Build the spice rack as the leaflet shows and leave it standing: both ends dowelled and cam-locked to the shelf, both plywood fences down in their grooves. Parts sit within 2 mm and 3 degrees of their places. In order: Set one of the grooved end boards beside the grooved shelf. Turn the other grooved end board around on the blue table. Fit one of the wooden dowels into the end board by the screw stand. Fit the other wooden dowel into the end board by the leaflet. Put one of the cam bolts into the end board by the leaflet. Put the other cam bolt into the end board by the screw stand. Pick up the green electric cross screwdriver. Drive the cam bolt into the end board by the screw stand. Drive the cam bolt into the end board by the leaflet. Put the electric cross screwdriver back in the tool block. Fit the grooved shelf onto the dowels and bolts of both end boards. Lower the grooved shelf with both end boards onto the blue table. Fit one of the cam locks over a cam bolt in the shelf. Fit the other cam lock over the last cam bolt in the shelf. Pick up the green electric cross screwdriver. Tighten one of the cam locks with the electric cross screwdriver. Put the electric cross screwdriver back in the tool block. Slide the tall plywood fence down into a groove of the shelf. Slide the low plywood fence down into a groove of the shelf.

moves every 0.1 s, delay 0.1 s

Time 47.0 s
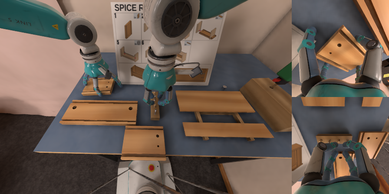C551 R509562300500600500428500431021t500483623i517500623m500517623r483500623e575479306 L455578330495600500497500400089t500552623i575500622m500450623r421500620e408490288 E495552

L499503499500500496500t500501500m500500501r499500500
L498503498501500496500t500502500m500498500r501500500
Lt500502500m500497500
Lt500503501m500497500r503500502
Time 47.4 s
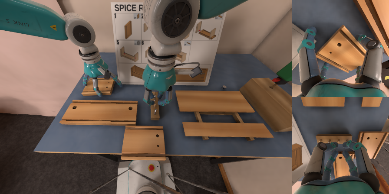C551 R509562300500600500428500431021t500483623i517500623m500517623r483500623e575479306 L455578330498600501498501400093t500555623i575500622m500448624r417500618e406491288 E495552

L501501499t500509501i508500496m500490500r498500499
Lt500508500i511500494r493500496
Lt500504499i515500491r492500495
Li511500493r489500492
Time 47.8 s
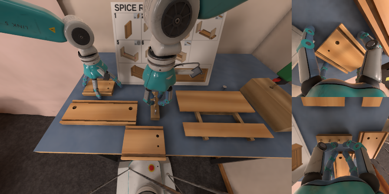C551 R509562300500600500428500431021t500483623i517500623m500517623r483500623e575479306 L454579329499600501498501400109t500562624i581500619m500440624r414500617e406492287 E495552

Li508500494r493500494
Li506500496
Li505500496
Li504500497r497500497
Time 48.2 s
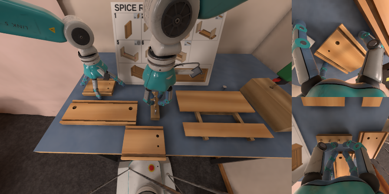C551 R509562300500600500428500431021t500483623i517500623m500517623r483500623e575479306 L454579329500600501498501400112t500562623i592500611m500437624r406500611e406492287 E495552

hold
Li502500498
Lr497500497
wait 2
R501504501
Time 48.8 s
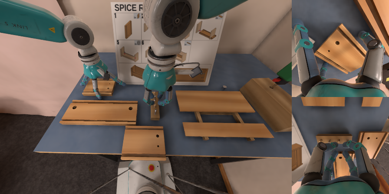C551 R509562300500600500428500431021t500483623i517500623m500517623r483500623e575479306 L454579329500600501498501400112t500562623i594500610m500437624r406500610e406492287 E495552

R501511503
R501515502
R501517501
R501515500
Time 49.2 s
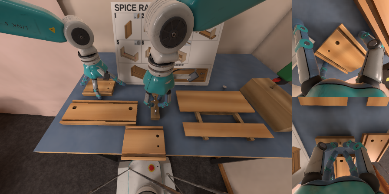C551 R510567301500600500428500431021t500483623i517500623m500517623r483500623e575482306 L454579329500600501498501400112t500562623i594500610m500437624r406500610e406492287 E495552

R500511499
R500508499
R500505499
hold
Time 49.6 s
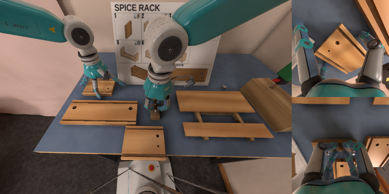C551 R510573301500600500428500431021t500483623i517500623m500517623r483500623e574486305 L454579329500600501497501400112t500562623i594500610m500437624r406500610e406492287 E495552

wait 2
Rt500506500i495500500m500496500r505500500
hold
Rt500506500i495500500m500495500r505500500
Rt500506500i494500500m500495500r506500500
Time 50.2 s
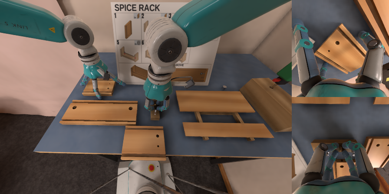C551 R510573301500600500428500431015t500487624i514500623m500515623r485500623e574486304 L454579329500600501497501400112t500562623i594500610m500437624r406500610e406492287 E495552

Rt500506500i495500500m500495500r506500500
Rt500506500i494500500m500495500r506500500
Rt500503500i494500500m500499500r501500500
Rt500503498i497500498m500497498r503500498
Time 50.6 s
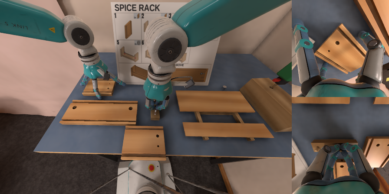C551 R510573301500600500428500431005t500492624i510500624m500511624r490500624e574486304 L454579329500600501497501400112t500562623i594500610m500437624r406500610e406492287 E495552

Rt500507496i491500495m500491495r510500495
Rt500511493i486500491m500484491r516500490
Rt500512492i483500489m500482489r519500488
Rr518500489
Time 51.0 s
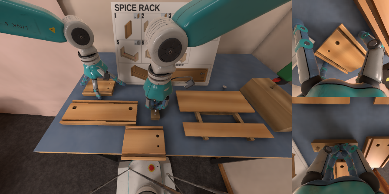C551 R510573301500600500428500431003t500494623i508500623m500511623r492500623e574486304 L454579329500600501497501400112t500562623i594500610m500437624r406500610e406492287 E495552

Ri484500490r517500490
Rt500510494m500483490
hold
hold
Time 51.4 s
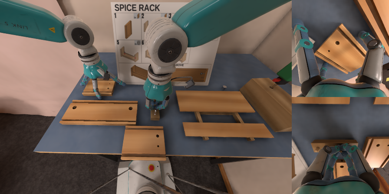C551 R510573301500600500428500431002t500495623i507500623m500511623r492500623e574486304 L454579329500600501497501400112t500562623i594500610m500437624r406500610e406492287 E495552

R500494499 L500482499499500500500t500492500i502500498m500507500r498500498
R500488499 L497466498t500488500m500511500
R500478500501501500500 L487460493m500511500
R500469498 L475463487t500493500m500511500
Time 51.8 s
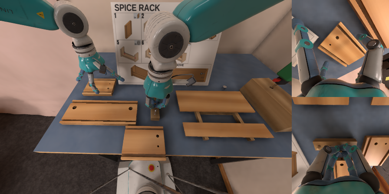C551 R510570301500600500427500431002t500495623i507500623m500510623r492500623e574485305 L453570329500600500497500400096t500554623i594500610m500444624r406500611e403487288 E495552

R501462487500500499500 L465467484500500499500t500496500m500511500
R502462475500500498500 L458472481t500497500m500511500
R501483461501500498500 L455473479500500500500t500495500m500511500
R501509452502500499500 L455474479t500493500m500512500
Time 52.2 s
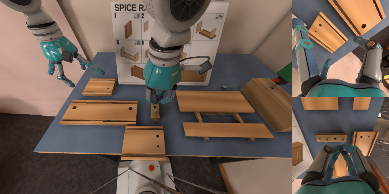C551 R510555294501600501427502432002t500495623i507500623m500510623r492500623e576476307 L437557322500600500498500400079t500548623i594500611m500456624r406500611e386477281 E495552

R499523453500500501500e485523495 L456474479t500492500m500512500
R497525462498500502500i485501490m499482489r517501489 L458475480t500489500m500513500
R497520478i485501490m499482489r517501489 L465479484t500488500m500513499
R499513492i485501490m499482489r517501489 L475485488t500488500m500513500
